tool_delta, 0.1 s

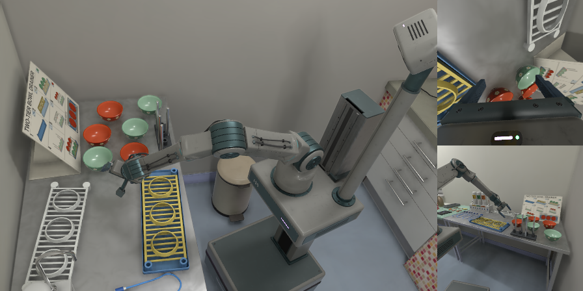R -253 1145 889, -45 78 44, -86 -50 1, 110. Base. Camera 2047, 8 72 69, 99 -11 0

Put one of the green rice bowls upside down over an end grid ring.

R490518529491479465500 B500500500
